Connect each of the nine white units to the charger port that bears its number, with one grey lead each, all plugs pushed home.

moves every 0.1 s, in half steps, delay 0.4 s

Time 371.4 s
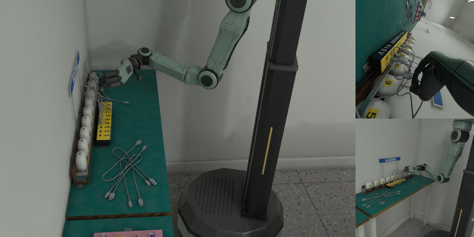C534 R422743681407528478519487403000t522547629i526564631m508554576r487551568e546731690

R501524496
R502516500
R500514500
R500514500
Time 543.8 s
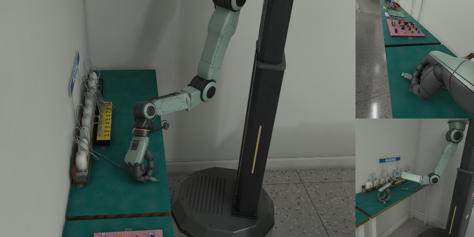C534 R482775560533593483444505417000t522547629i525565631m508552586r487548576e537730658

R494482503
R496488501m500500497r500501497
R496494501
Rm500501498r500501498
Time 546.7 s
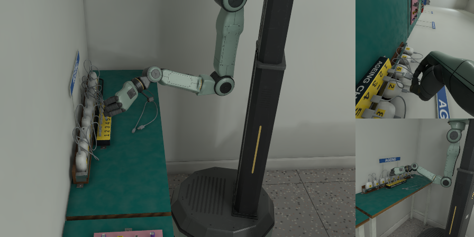C534 R430740625408538494502489401000t522548629i525565631m508554576r487551567e561735681

hold
hold
R500502500
R500502500500498500500
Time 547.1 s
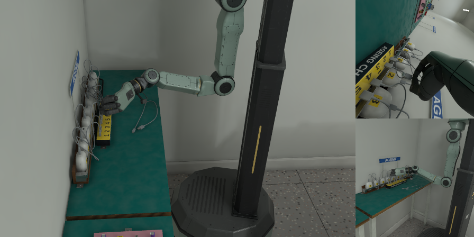C534 R427740627404527493506492400000t522548629i526565631m508554577r487551568e561735681

R500500500
hold
hold
R499514506502496500500
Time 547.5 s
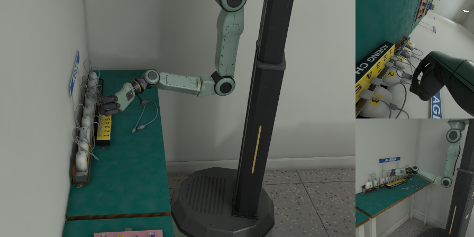C534 R427741627404526492506492400000t522548629i526565631m508554577r487551568e561735681

R498532512502492502500
R496548515500492502500
R496556517500496500500
R497546510
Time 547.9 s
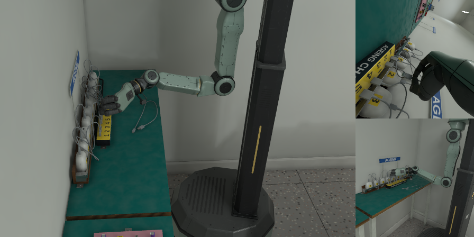C534 R427742627404526491508493401000t522548629i526565631m508554577r487551568e561735681

R501532504
R500522502
R500516500
R500512500
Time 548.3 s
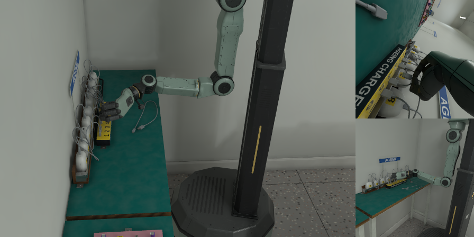C534 R426752630404525487512493401000t522548629i526565631m508554577r487551568e561735681

R500512500
R500512500
R500510500t500505498i500495497
R500510500t501506497
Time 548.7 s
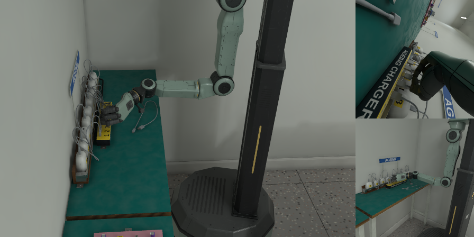C534 R426757631404525487511493401000t522548629i526565631m508554577r487551568e561735681

Ri501493496m500500499r500500499
Rt502507496
Rt502508496i502492495
Rt502509495i502491494
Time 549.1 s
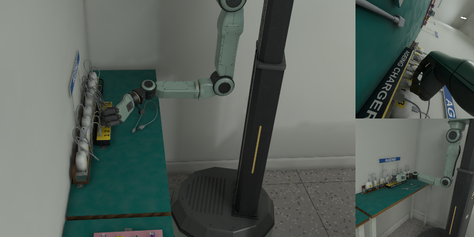C534 R426758631404525487511493401000t521548629i525565631m508554577r487551568e561735681

hold
Rt502511494i502489493
R498510498t503516491i503484490m500500501r500500501
R498516498t504518490i504483489
R498522498t504518489i504482488
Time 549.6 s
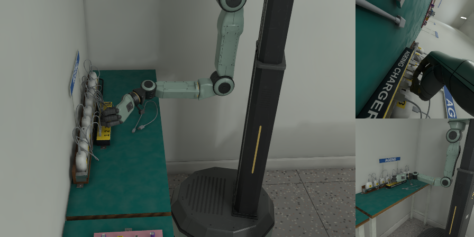C534 R426758631404526487511493401000t522548629i525565631m508554576r487551567e561735681

R498526498m500500499r500500499
R496522499
R496524499502498498500
hold
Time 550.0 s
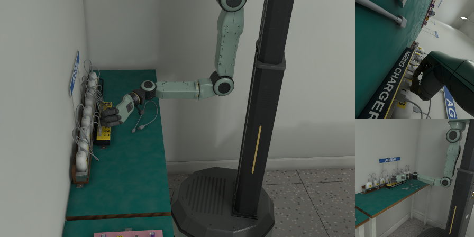C534 R426759631404525487511493401000t521548629i525565631m508554576r487551568e560735681

hold
hold
R497518496
R497510496
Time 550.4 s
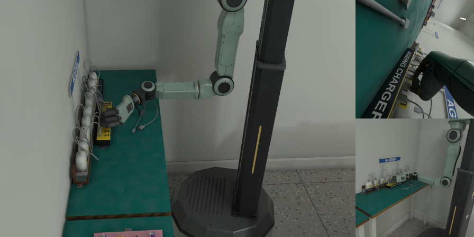C534 R426759631404525486512493401000t521549628i525566631m508554575r487551567e560735681

R497504496t503512493i503487492m500499503r500499503
R498500498t502505497i501494496m500498509r500498506
R498498498t501495500i500504499m500499508r500496509
R498496498t501491500i499509499m500500505r500497508
Rt501489501i499510500m500500503r500500506
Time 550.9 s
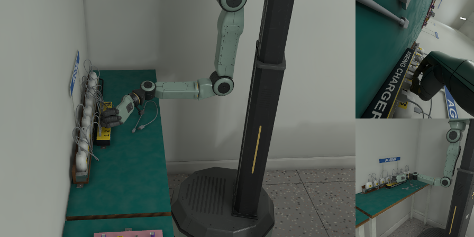C534 R426759631404526486512493401000t521548628i525565631m508554576r487551567e560735681

Rt500491501i499505501m500500503
Rt500494501r500501502
Rm500500503
hold
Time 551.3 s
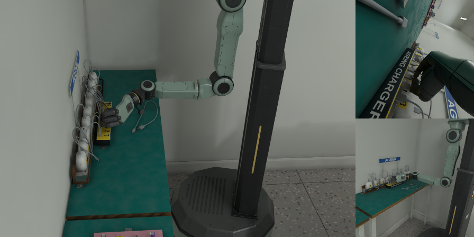C534 R426758630404526487512494401002t523541628i524573630m508552585r487547578e560735681

Rm500500502
Rt499499501
R506498501i500499499m500500501
R517494504t499500501
R531488504t500502500
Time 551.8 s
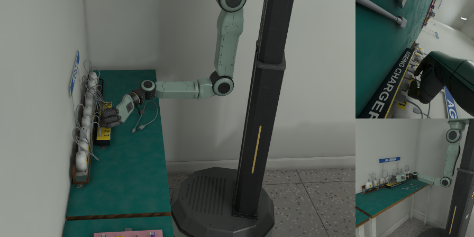C534 R426758630404526487512494401007t523537628i524574631m508552589r487548580e560735681

R541484505
R543484506t500502499
R539486505
R523492503t500501500
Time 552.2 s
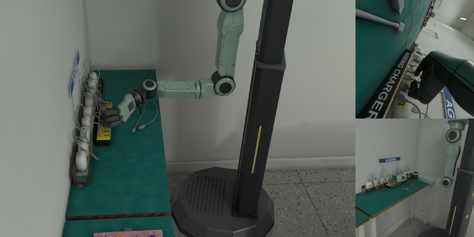C534 R431756631404526487512494401006t522538629i524573630m508552589r487548580e564735681

hold
hold
hold
B499500500
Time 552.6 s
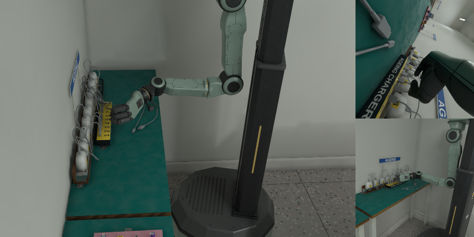C534 R438754632404526487512494401004t522539628i524573630m508552589r487548580e572735683

B491500500
B478500500
B465500500
B458500500
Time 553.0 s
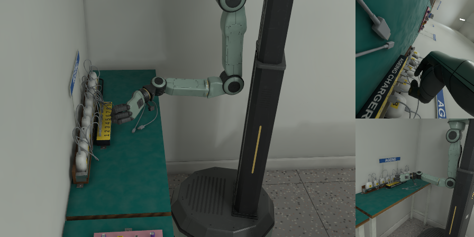C534 R438754632404526487512494401004t522539629i524573630m508552589r487548580e572735683

R506496499 B457500500
B463500500
B475500500
B490500500
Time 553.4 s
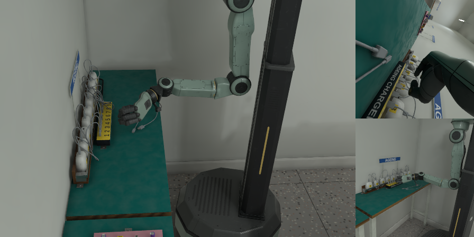C534 R451754630404526486512494401004t522539629i524573630m508552589r487548580e586735680

hold
hold
R495492497497500494500 B499500500
R501482492494500489500
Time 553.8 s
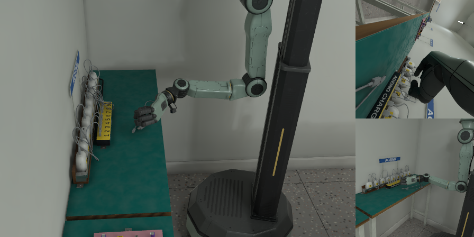C534 R463754628404526487512494401004t522539629i524573630m508552589r487548580e597735679

R508490487489502475500
R512504486485506462500
R513514490484508458500
R517520494484512456500
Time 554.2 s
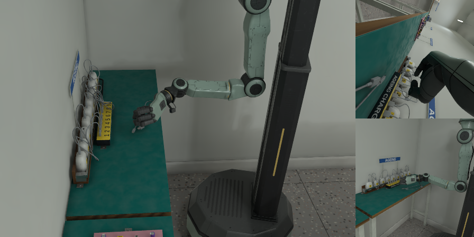C534 R463752627406530486512491401004t522539629i524573630m508552589r487548580e596735678

R524520497486516454500
R524522499486518454500
R521522503486524454500
R519522507486528454500
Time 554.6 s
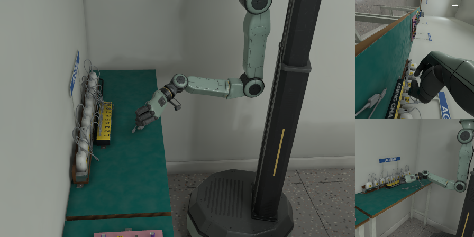C534 R466756625418556487500477403004t522539629i524573630m508552589r487548580e594735679

R519520509484532456500
R520516511486534457500
R516514514487538461500
R512514515485540464500
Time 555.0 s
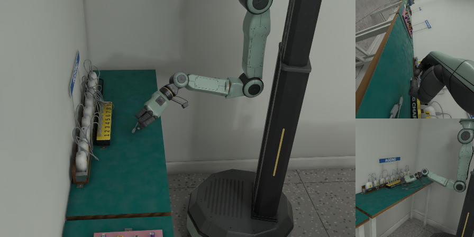C534 R472762626441580492474471408004t522539629i524573630m508552589r487548580e593735679

R512512516485542466500
R508508517488544469500
R506506517486546472500
R505506520486548474500
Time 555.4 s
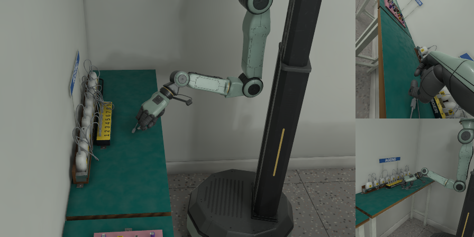C534 R477767629469595495437475426004t522539629i524573630m508552589r487548580e593735679

R503504522487550478500
R499502522485552482500
R497500523486552484500
R497500525486552486500
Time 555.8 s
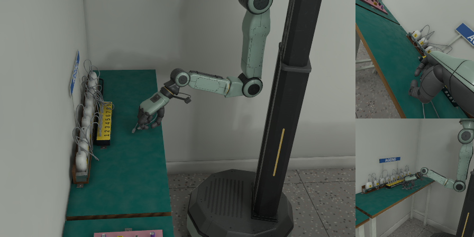C534 R480768633486599493414484452004t522539629i524573630m508552589r487548580e592735679

R495498525486552490500
R493498525487554494500
R492496527485554496500
R490494530486554498500
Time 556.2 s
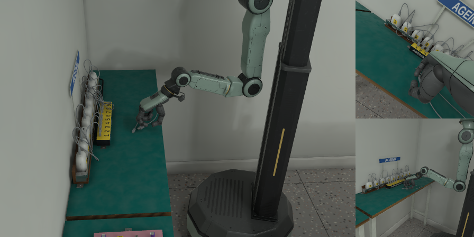C534 R480769638495599485401493492004t522539629i524573630m508552589r487548580e592735679

R490496530486554502500
R488498528484552504500
R491504523489540506500
R494508513495526505500
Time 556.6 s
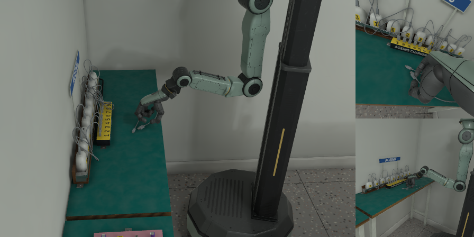C534 R478768644490597476406499534004t522539629i524573630m508552589r487548580e592735679

R497508506496514503500
R496504503498508500500
hold
R500502500
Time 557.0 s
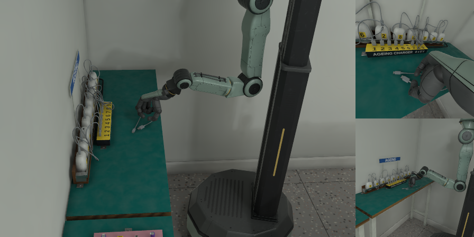C534 R475768649478594472421500562004t522539629i524573630m508552589r487548580e592735680

R500502500500500500500
hold
hold
R500508498501506492500
